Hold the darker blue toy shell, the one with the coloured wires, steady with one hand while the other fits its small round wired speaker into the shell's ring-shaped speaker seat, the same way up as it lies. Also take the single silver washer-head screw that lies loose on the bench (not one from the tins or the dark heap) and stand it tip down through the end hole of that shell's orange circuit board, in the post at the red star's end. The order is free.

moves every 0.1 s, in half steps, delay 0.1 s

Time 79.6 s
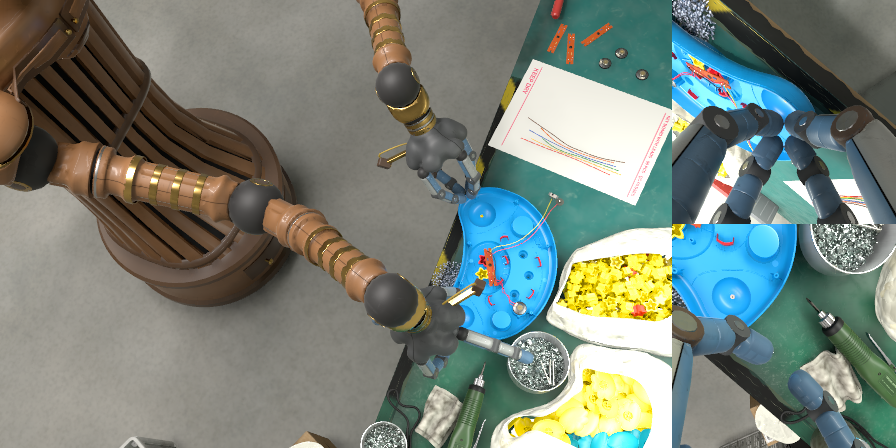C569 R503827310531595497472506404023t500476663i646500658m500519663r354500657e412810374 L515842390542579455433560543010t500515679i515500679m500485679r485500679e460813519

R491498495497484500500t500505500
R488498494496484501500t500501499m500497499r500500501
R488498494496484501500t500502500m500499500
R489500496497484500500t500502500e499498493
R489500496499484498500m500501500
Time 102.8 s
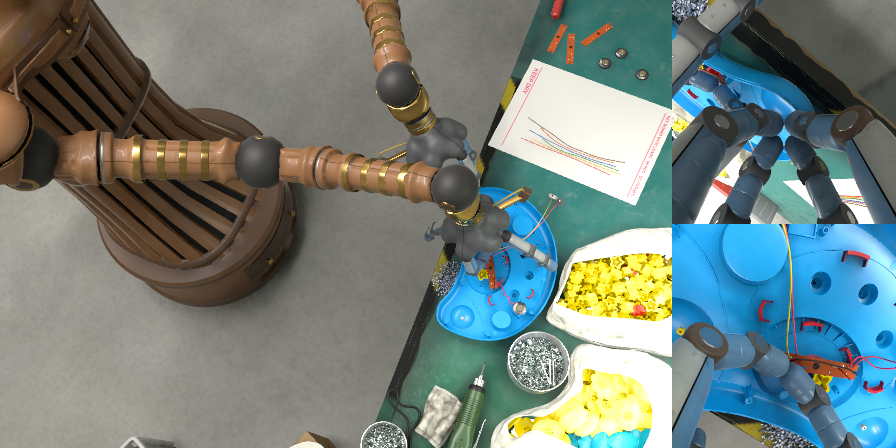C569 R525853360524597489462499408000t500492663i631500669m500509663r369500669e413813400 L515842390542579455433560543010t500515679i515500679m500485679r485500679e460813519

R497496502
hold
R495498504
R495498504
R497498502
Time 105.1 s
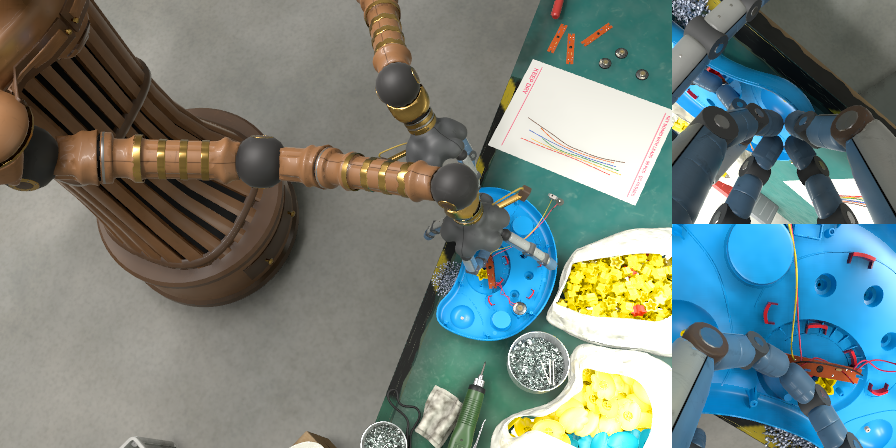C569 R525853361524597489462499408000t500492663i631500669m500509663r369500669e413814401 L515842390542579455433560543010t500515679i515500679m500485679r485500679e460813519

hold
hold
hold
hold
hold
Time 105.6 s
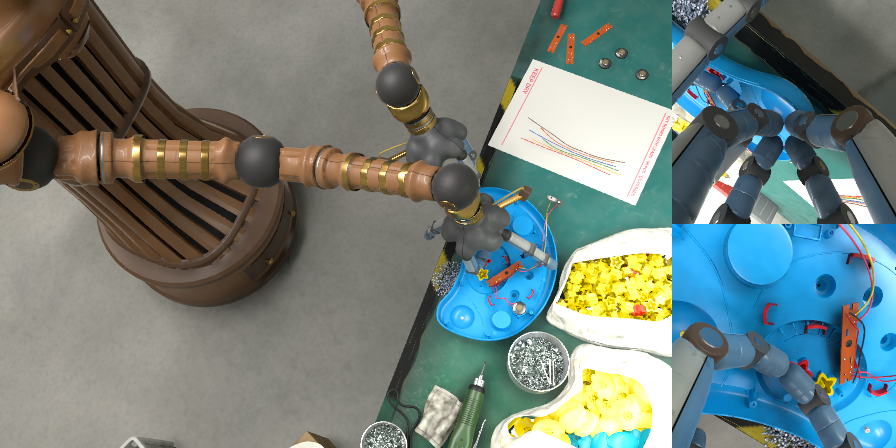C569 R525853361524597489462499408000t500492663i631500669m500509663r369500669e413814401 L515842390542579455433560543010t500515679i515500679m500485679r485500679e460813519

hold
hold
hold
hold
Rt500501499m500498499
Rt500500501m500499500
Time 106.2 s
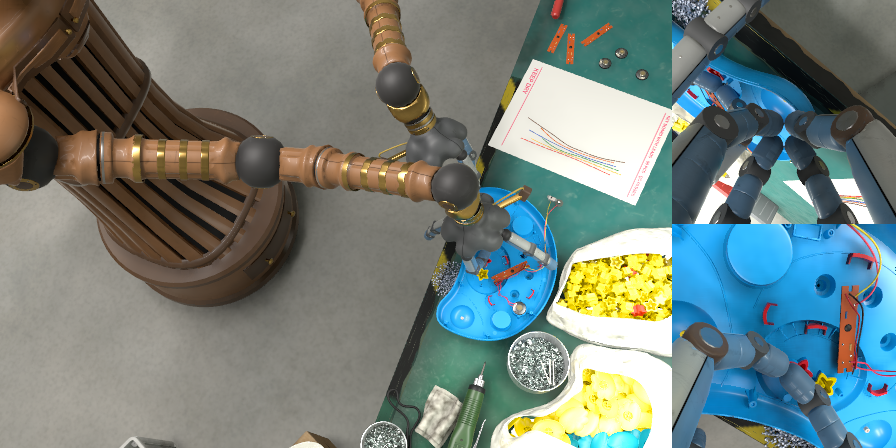C569 R525853361524597489462499408000t500492663i631500669m500509663r369500669e413814401 L515842390542579455433560543010t500515679i515500679m500485679r485500679e460813519

Rt500499500m500501500
Rt500494500i507500495m500506500r493500495
Rt500491499i510500492m500507499r489500492
Rt500494500i511500492r489500492
Ri508500494r492500494
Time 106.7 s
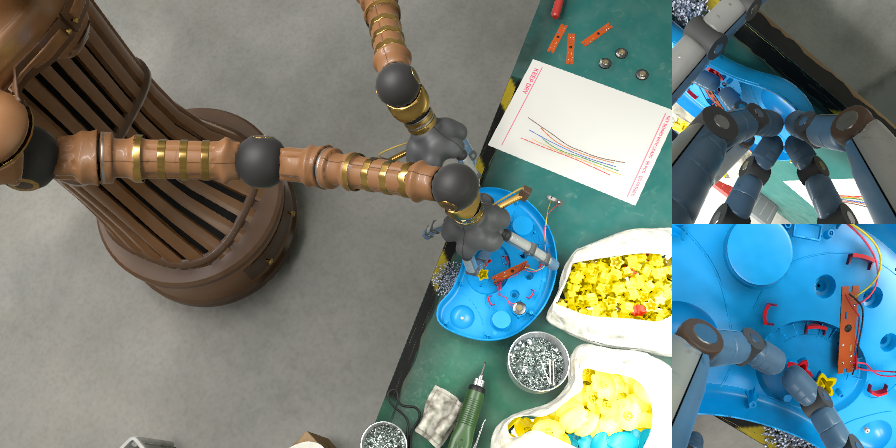C569 R525853361524597489462499408010t500485663i638500663m500514663r361500663e413814401 L515842390542579455433560543010t500515679i515500679m500485679r485500679e460813519

Ri505500496r495500496
hold
hold
R497494500i502500498
R496488501i503500497
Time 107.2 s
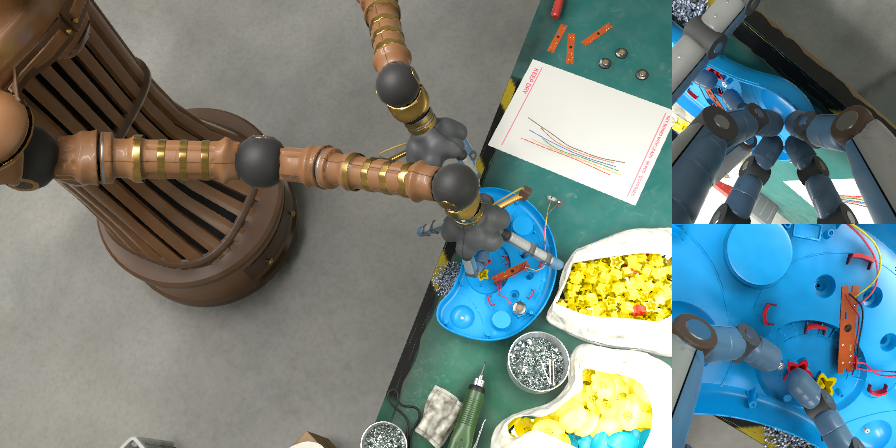C569 R525853361524597489462499408013t500484663i644500660m500516663r354500658e413814401 L515842390542579455433560543010t500515679i515500679m500485679r485500679e460813519

R496482498
R496478498
R495472497
R495468494
R497462490502500499500
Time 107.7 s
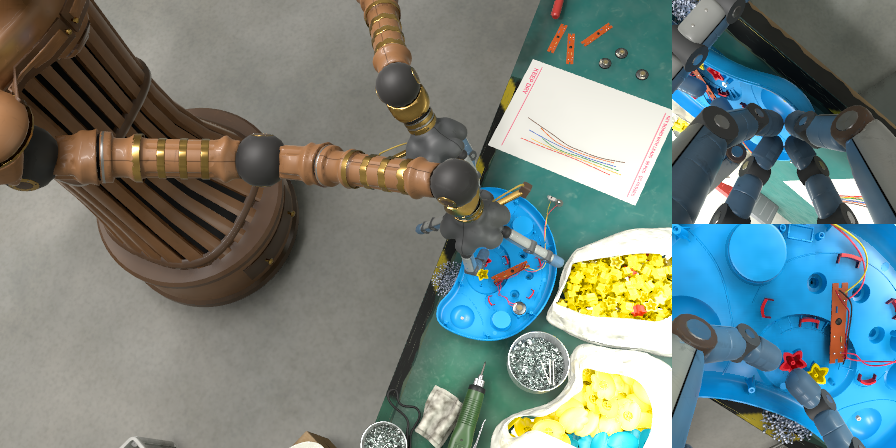C569 R525848361524597489462499408013t500484663i643500660m500516663r354500658e413812401 L515842390542579455433560543010t500515679i515500679m500485679r485500679e460813519

R499460486504498499500
R501462476509498495500
R507464467515496490500
R507468464517494489500
R507472464517496489500
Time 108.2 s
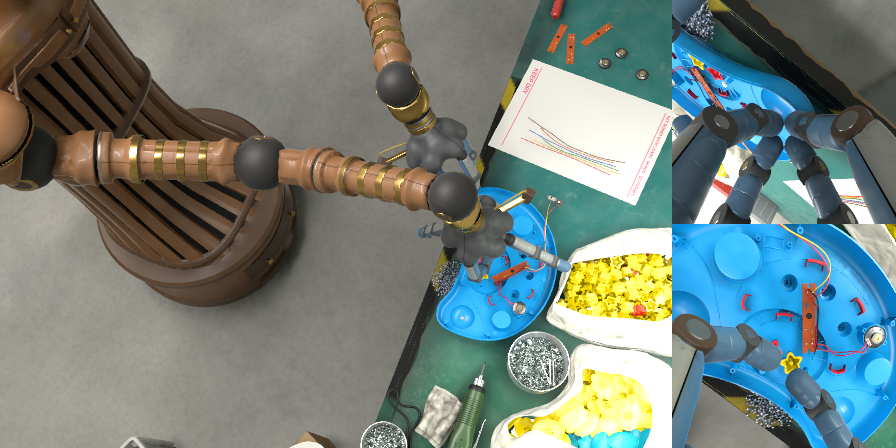C569 R527837354529596500465510407013t500484663i643500660m500516663r354500658e415804394 L515842390542579455433560543010t500515679i515500679m500485679r485500679e460813519

R506478475514496492500
R502486483509498495500
R499492493505500496500
hold
hold
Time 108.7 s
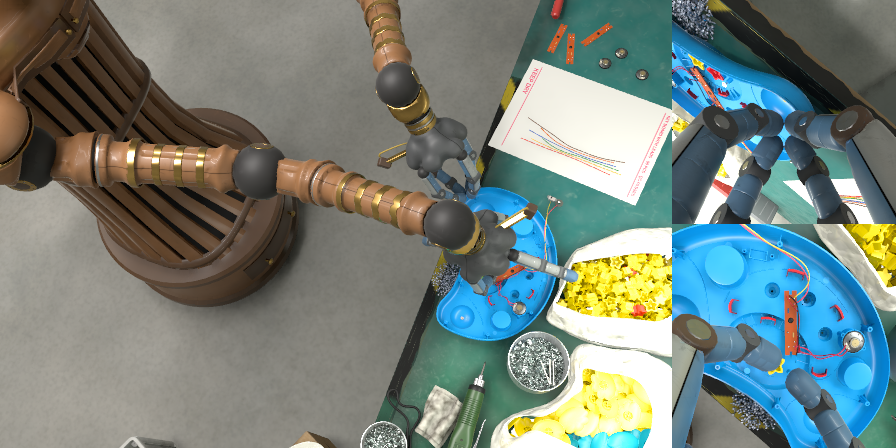C569 R528834350534594507467519407013t500484663i643500660m500516663r354500658e416801390 L515842390542579455433560543010t500515679i515500679m500485679r485500679e460813519

Rm500501501
Rt500489508i499500501m500512509r505500504
Rt500464517i487500509m500537518r516500511
Rt500432518i475500515m500564518r527500517
Rt500431509i471500515m500577507r528500515
Rt500447498i480500510m500556498r520500510
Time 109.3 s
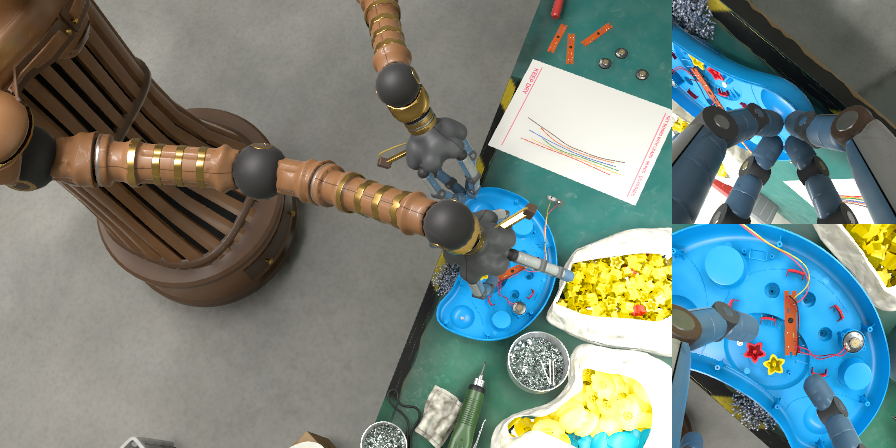C569 R528834350534594507467519407087t500445682i630500669m500552681r370500669e416802390 L515842390542579455433560543010t500515679i515500679m500485679r485500679e460813519

Rt500472494m500531494
hold
Rt500496499
Rt500505500i497500500m500498500r503500500
Rt500515500i492500500m500492500r509500500
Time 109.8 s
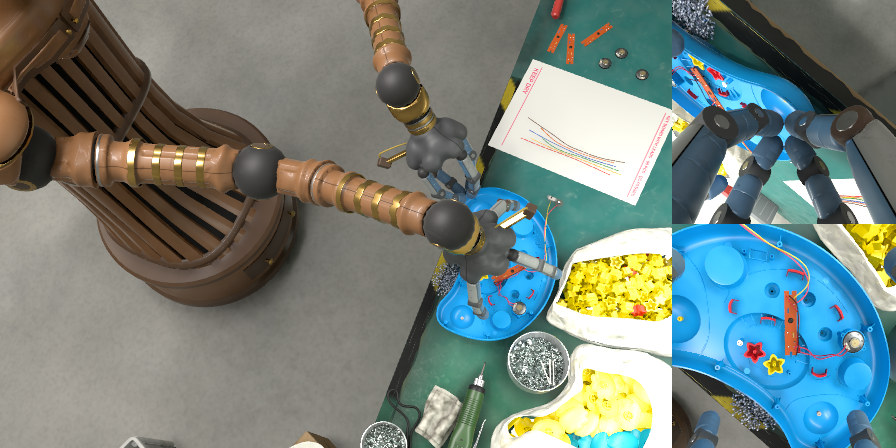C569 R528834350534594507467519407195t500390679i610500679m500609679r390500679e416802390 L515842390542579455433560543010t500515679i515500679m500485679r485500679e460813519

Rt500512500i488500500m500488500r512500500
Rt500508500i490500500m500489500r511500500
Rt500504500i490500500m500489500r511500500
Rt500504500i490500500m500488500r511500500
Rt500504500i490500500m500488500r511500500
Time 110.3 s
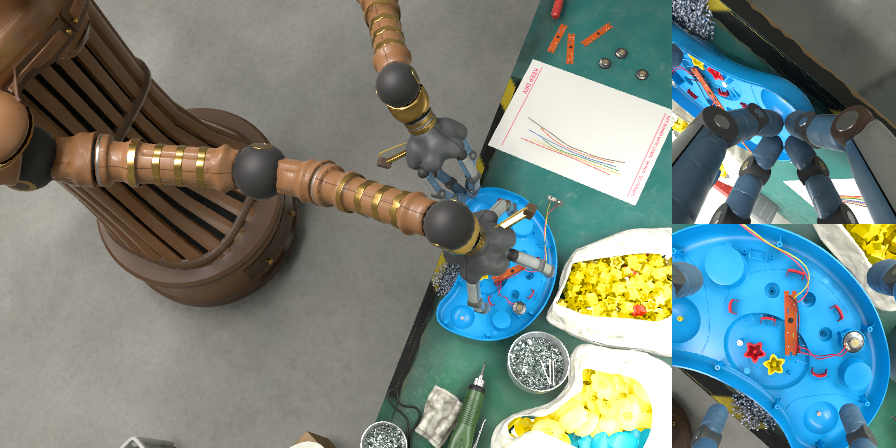C569 R528834350534594507467519407166t500407679i594500680m500592679r407500679e416802390 L515842390542579455433560543010t500515679i515500679m500485679r485500679e460813519

Rt500506500i490500500m500488500r511500500
Rt500507500i490500500m500488500r511500500
Rt500508500i490500500m500488500r511500500
Rt500508500i490500500m500488500r511500500
Rt500509500i489500500m500488500r511500500
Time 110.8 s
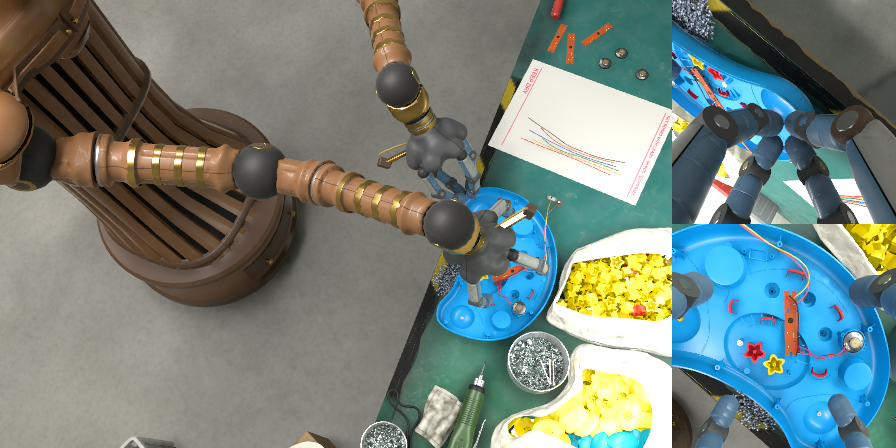C569 R528834350534594507467519407136t500417679i578500680m500573679r424500679e416802390 L515842390542579455433560543010t500515679i515500679m500485679r485500679e460813519

Rt500509500i489500500m500488500r512500500
Rt500509500i489500500m500488500r512500500
Rt500509500i488500500m500488500r512500500
Rt500511500i488500500m500488500r513500500
Rt500512500i487500500m500488500r513500500
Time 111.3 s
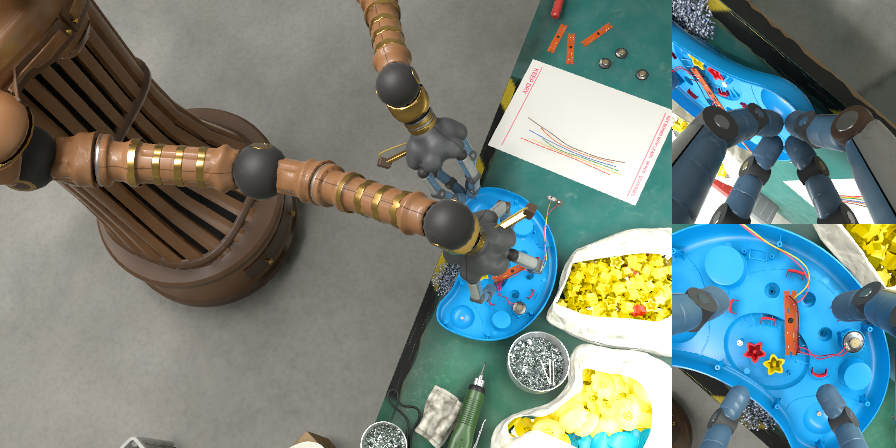C569 R528834350534594507467519407104t500432679i561500680m500555679r442500679e416802390 L515842390542579455433560543010t500515679i515500679m500485679r485500679e460813519

Rt500512500i487500500m500488500r513500500
Rt500513500i486500500m500487500r513500500
Rt500513500i486500500m500487500r513500500
Rt500513499i486500499m500487499r513500499
Rt500513499i486500499m500487499r514500499
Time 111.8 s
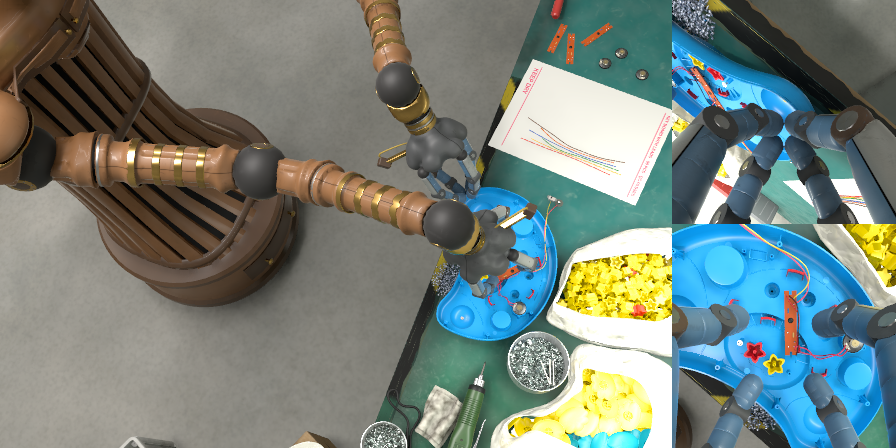C569 R528834350534594507467519407068t500450679i543500680m500538679r460500680e416802390 L515842390542579455433560543010t500515679i515500679m500485679r485500679e460813519

Rt500512500i486500500m500494500r511500500
Rt500511500i494500500m500495500r505500500
Rt500511500i494500499r504500500
Rt500502499i494500497m500495498r506500498
Rt500509495i480500491m500482491r519500491
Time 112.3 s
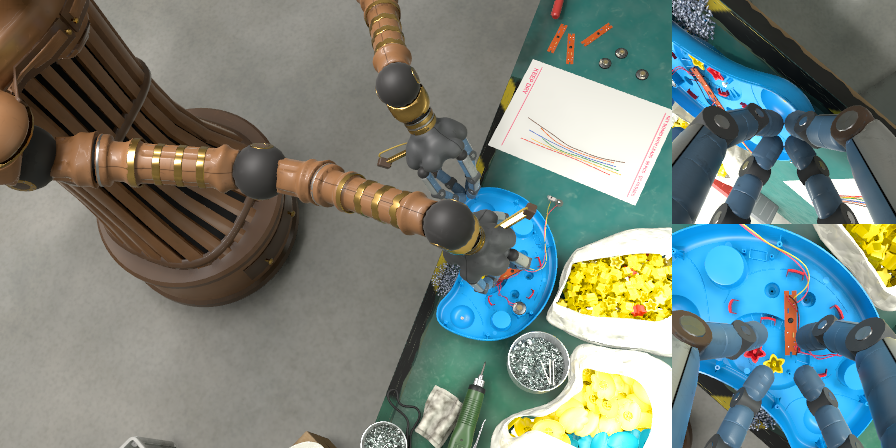C569 R528834350534594507467519407035t500471679i526500679m500526679r474500679e416802390 L515842390542579455433560543010t500515679i515500679m500485679r485500679e460813519

Rt500504500i500500501m500500501r499500500
Rt500501502i505500503m500505503r494500503
Rt500499503r491500504
Rt500504497i493500496m500493496r507500496
Rt500502500i501500500m500501500r499500500
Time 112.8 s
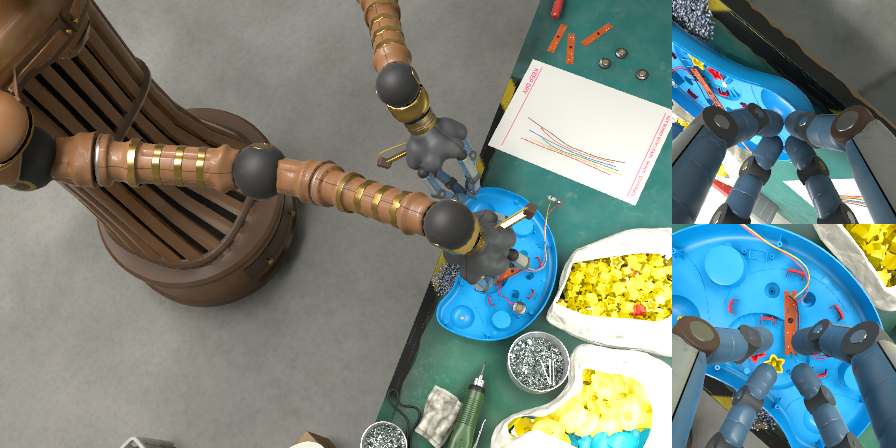C569 R528834350534594507467519407030t500474679i524500679m500524679r476500678e416802390 L515842390542579455433560543010t500515679i515500679m500485679r485500679e460813519

R497498500t500500501
R499498498
R499498498
R500500500
hold
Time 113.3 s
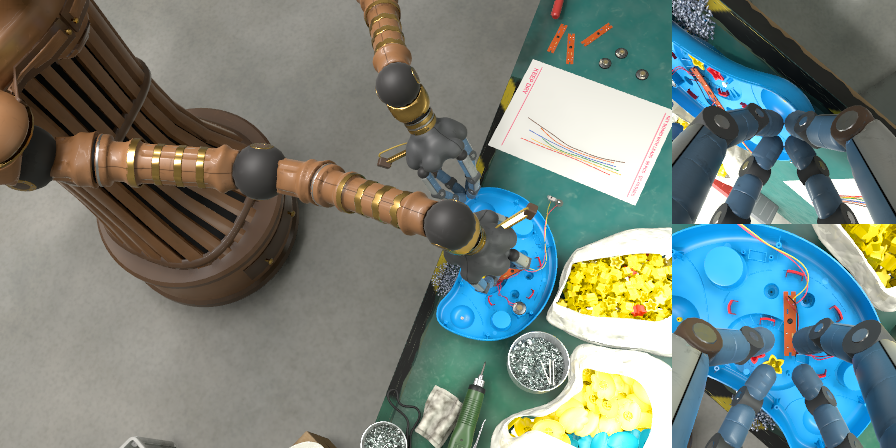C569 R529834350534594507467519408029t500475679i524500678m500524678r476500678e416801389 L515842390542579455433560543010t500515679i515500679m500485679r485500679e460813519

R499498498
R499498498
R500498500
R500498500498498501500
R500498500
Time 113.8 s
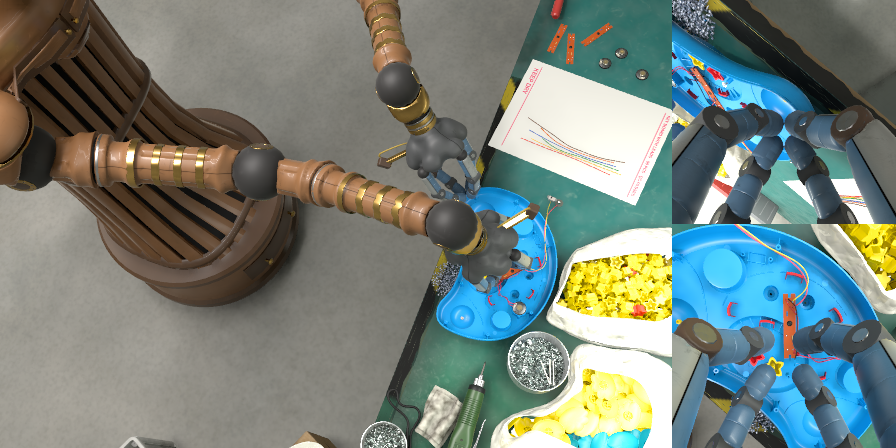C569 R529835350534594507467519408030t500475679i524500678m500524678r476500678e416801389 L515842390542579455433560543010t500515679i515500679m500485679r485500679e460813519

R500500500500500500500
R501500502
R501498502
R500498500
R502498499
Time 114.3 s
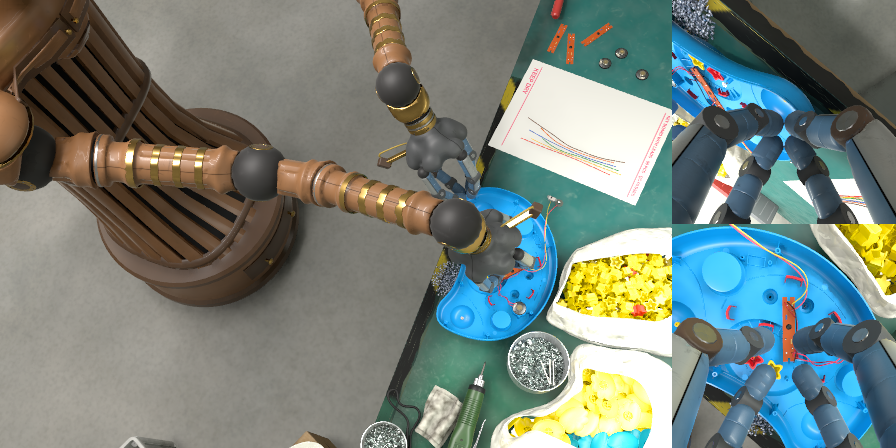C569 R531835350533594507467518407030t500475679i524500678m500524678r476500678e416799388 L515842390542579455433560543010t500515679i515500679m500485679r485500679e460813519

R502498499
R502498499
R502500499
R502500499498500501500
R500500500
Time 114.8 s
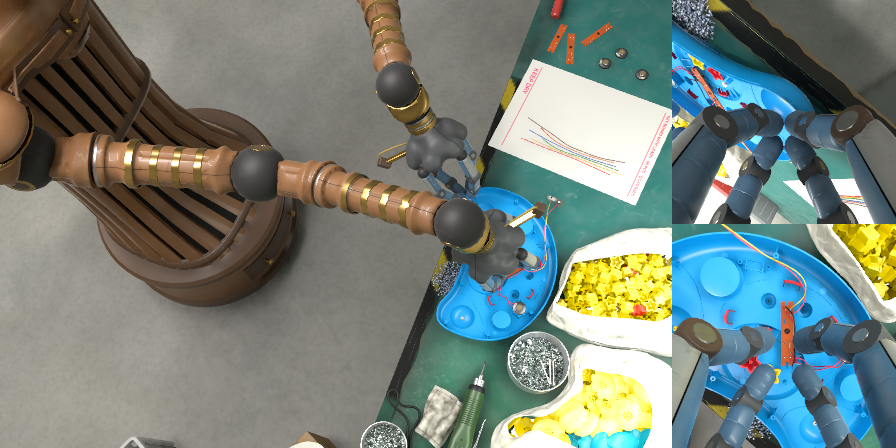C569 R532835350533594507467518407030t500475679i524500678m500524678r476500678e417797386 L515842390542579455433560543010t500515679i515500679m500485679r485500679e460813519

R501498502
R501498502
R500498500
R502498499
R502498499
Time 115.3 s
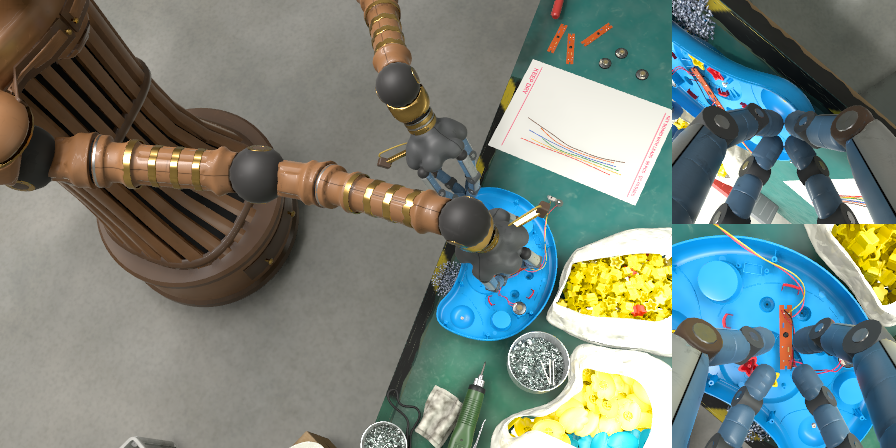C569 R534835350532595506467517407030t500475679i524500678m500524678r476500678e417794384 L515842390542579455433560543010t500515679i515500679m500485679r485500679e460813519

R501500502
R501500502
R500500500
R499498498497500500500
R499498498
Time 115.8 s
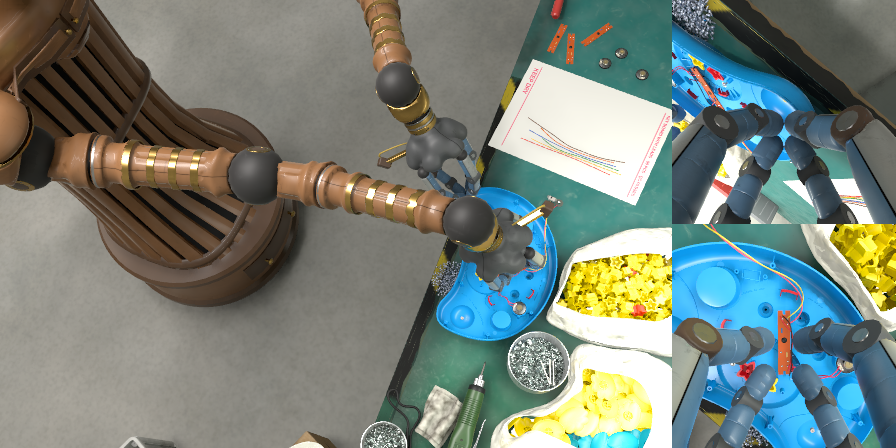C569 R535836351532595506467517407030t500475679i524500678m500524678r476500678e417792383 L515842390542579455433560543010t500515679i515500679m500485679r485500679e460813519

R500498500
R500498500
R500498500
hold
R497500500
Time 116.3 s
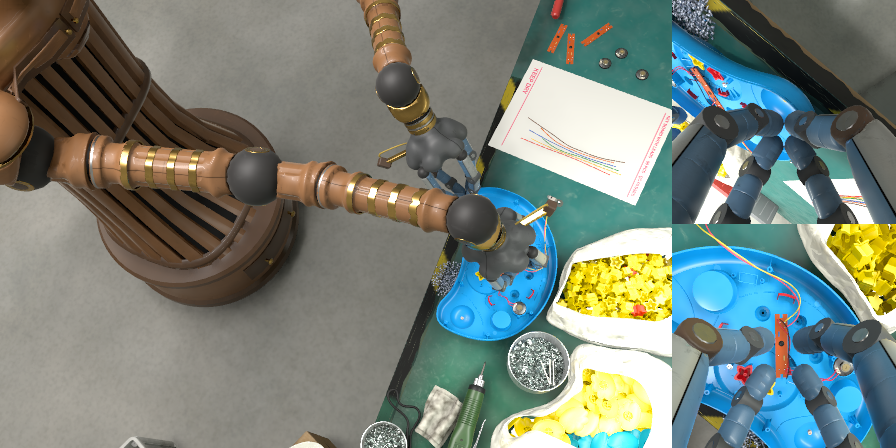C569 R536836351532595505467516407030t500475679i524500678m500524678r476500678e417790382 L515842390542579455433560543010t500515679i515500679m500485679r485500679e460813519

R498500501
R498500501
R497502500
R497504500500500500500
R497506500
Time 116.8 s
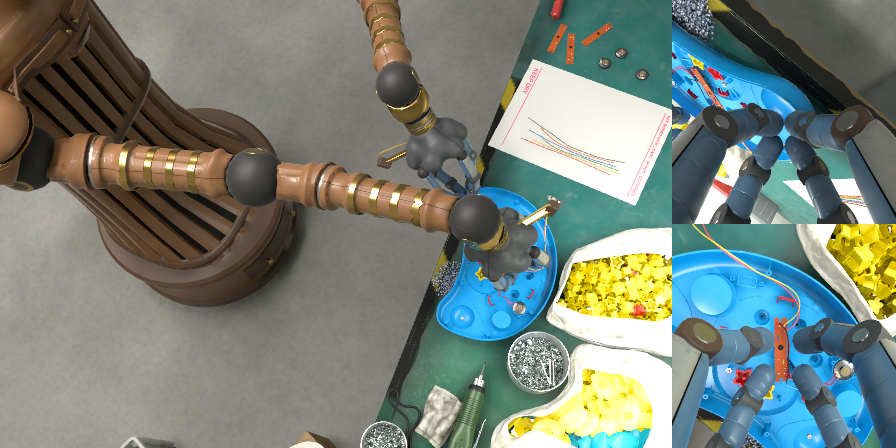C569 R537837351532595505467516407030t500475679i524500678m500524678r476500678e417788380 L515842390542579455433560543010t500515679i515500679m500485679r485500679e460813519

R496506498
R494508499
R494510502
R494510502
R494510499
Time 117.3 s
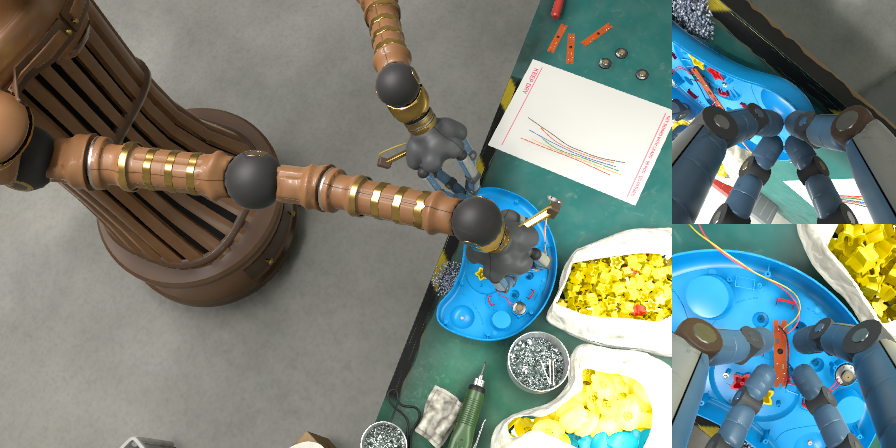C569 R538840351532595505467516407030t500475679i524500678m500524678r476500678e417788379 L515842390542579455433560543010t500515679i515500679m500485679r485500679e460813519

R493510498
R492510499
R493512501
R494512502
R494510499
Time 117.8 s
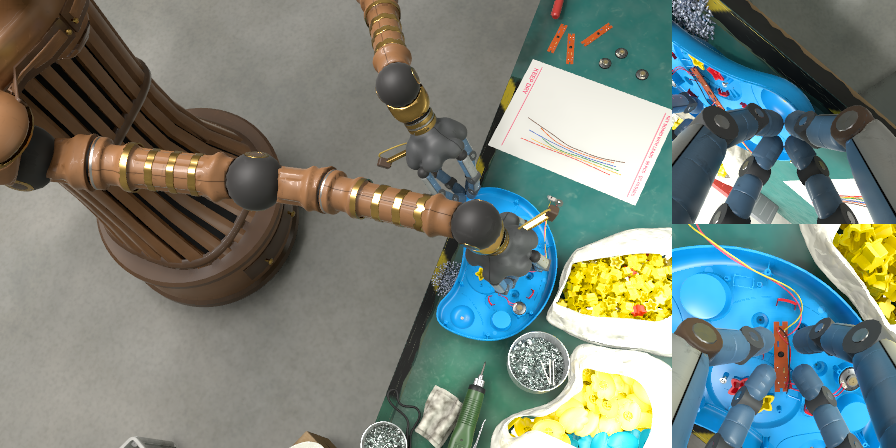C569 R538843351532595505467516407030t500475679i524500678m500524678r476500678e417790379 L515842390542579455433560543010t500515679i515500679m500485679r485500679e460813519

R494510499
R493510501
R493508501
R493504501
R493502501
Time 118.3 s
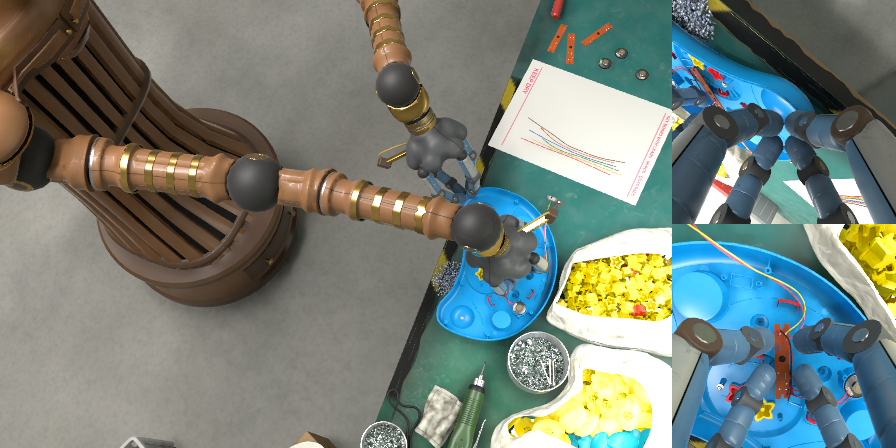C569 R538846351532595505467516407030t500475679i524500678m500524678r476500678e416792379 L515842390542579455433560543010t500515679i515500679m500485679r485500679e460813519

R493502501
R493502501
hold
hold
hold
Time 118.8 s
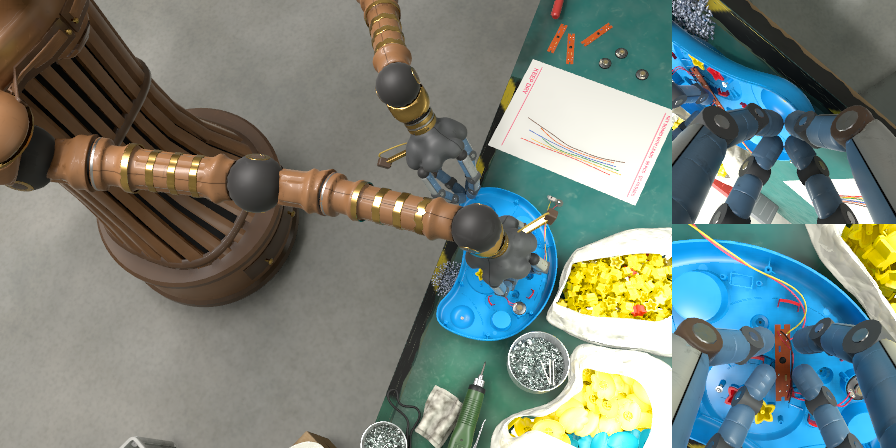C569 R538847351532595505467516407030t500475679i524500678m500524678r476500678e416793380 L515842390542579455433560543010t500515679i515500679m500485679r485500679e460813519

hold
hold
R490498500
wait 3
R494500499
R494502499
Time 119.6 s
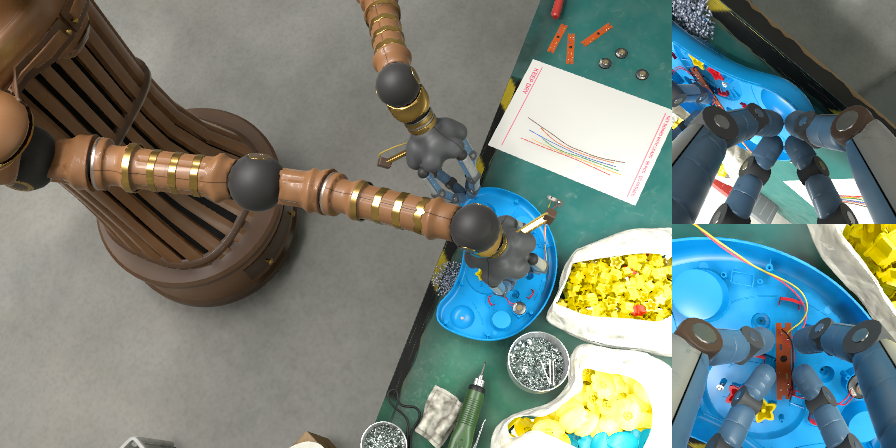C569 R538847351532595505467516407030t500475679i524500678m500524678r476500678e416794380 L515842390542579455433560543010t500515679i515500679m500485679r485500679e460813519

R494504499
R494506499
R494504499
R494502499
hold
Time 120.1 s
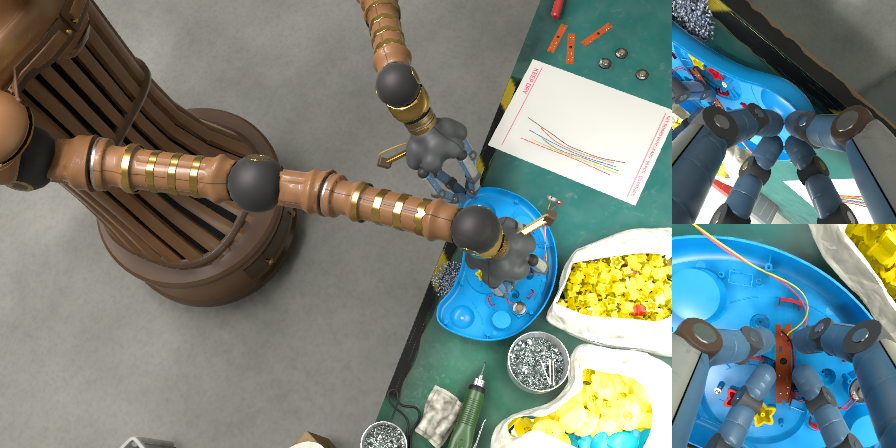C569 R538849351532595505467516407030t500475679i524500678m500524678r476500678e416794380 L515842390542579455433560543010t500515679i515500679m500485679r485500679e460813519

hold
Rt500503500i498500501m500498501r502500501
Rt500504498i496500498m500496498r504500498
Rt500513494i483500491m500483491r517500491
R493500501t500502499i496500498m500496498r504500498
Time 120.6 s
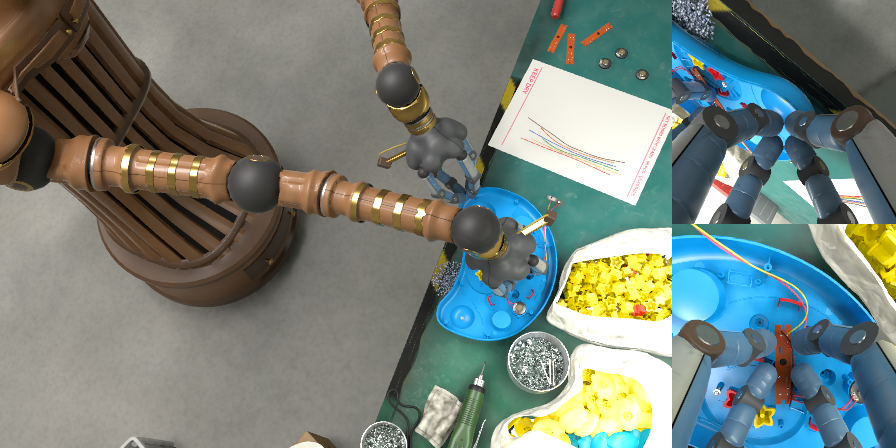C569 R538849351532595505467516407017t500481677i518500676m500518676r482500676e416794380 L515842390542579455433560543010t500515679i515500679m500485679r485500679e460813519

Rt500507497i489500495m500489495r511500495
Rt500511493i483500490m500483490r517500490
Rt500497502i505500503m500505503r495500503
Rt500492505i511501506m500510506r489500506
hold
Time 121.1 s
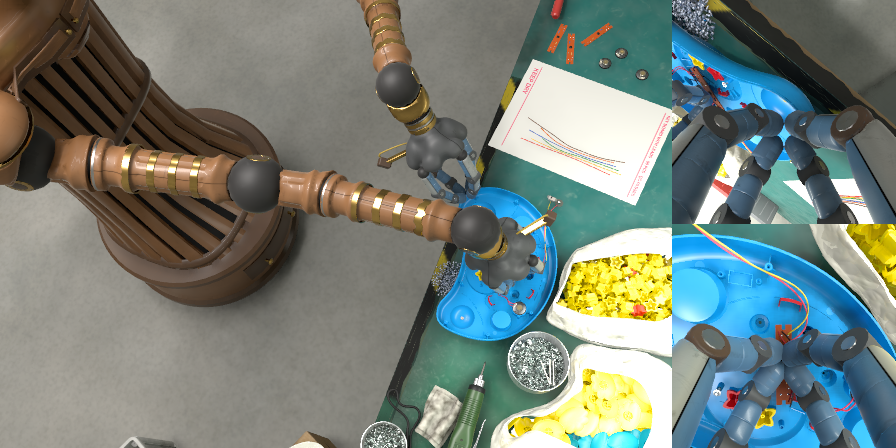C569 R538849351532595505467516407014t500482677i516500676m500516676r484500676e416794380 L515842390542579455433560543010t500515679i515500679m500485679r485500679e460813519

hold
Rm500502501r498500501
Ri501500501
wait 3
R494500499
hold
R493500498
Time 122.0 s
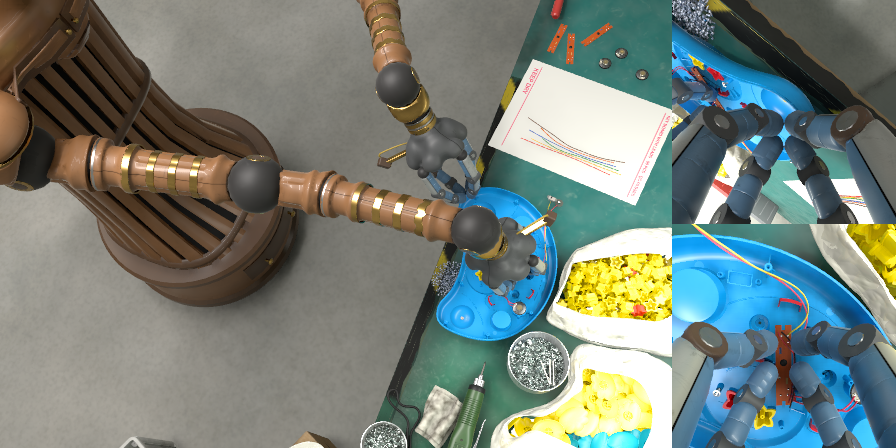C569 R538850351532595505467516407022t500479679i522500679m500521679r479500678e416794380 L515842390542579455433560543010t500515679i515500679m500485679r485500679e460813519

R492502499
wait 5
Rm500501500
Rr499501501
hold
hold
Rt500505500i495500500m500495500r504500500
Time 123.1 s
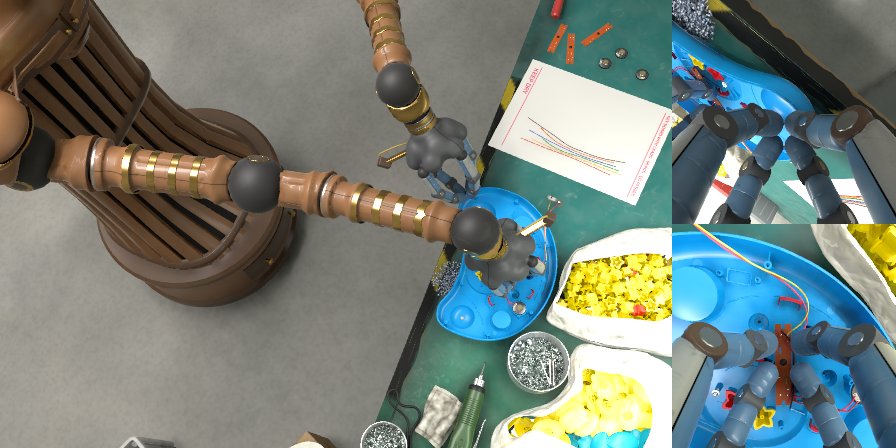C569 R538850351532595505467516407023t500479679i522500679m500521679r479500679e416795380 L515842390542579455433560543010t500515679i515500679m500485679r485500679e460813519

R494500499r505500500
Rt500505500i494500500m500495500r505500500
Rt500502499i496500498m500497499r503500499
Rt500504498i494500497m500494497r506500497
Rt500504498i495500497r506500497
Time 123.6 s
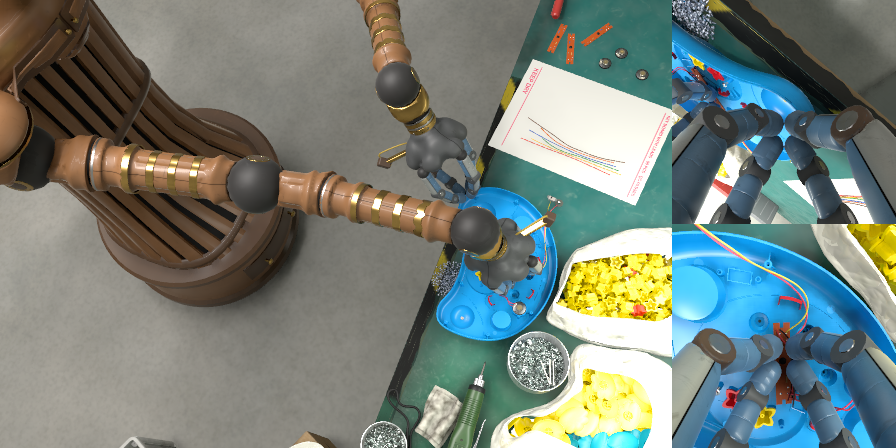C569 R538850351531595505467516407011t500485678i514500678m501516678r484499678e416794379 L515842390542579455433560543010t500515679i515500679m500485679r485500679e460813519

hold
hold
hold
R493496501
R493494501
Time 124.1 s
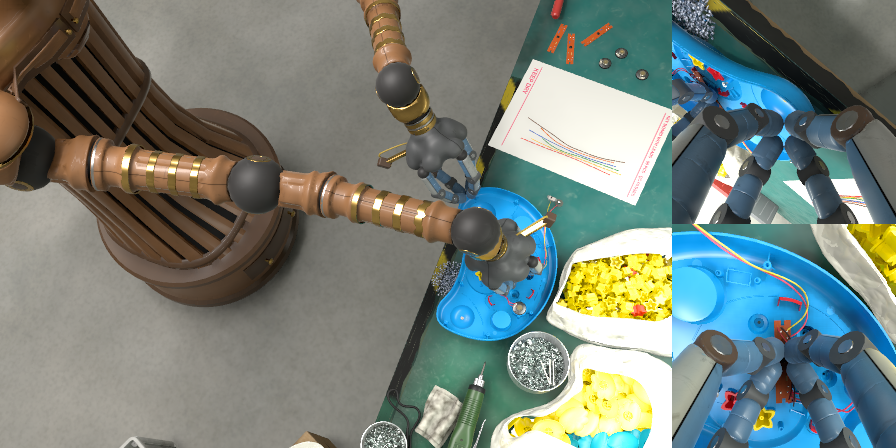C569 R538850351532595505467516407008t500488677i512500677m502515678r485498678e416795380 L515842390542579455433560543010t500515679i515500679m500485679r485500679e460813519

R493492501
R494492499
R494492499
R493494501
R493496501
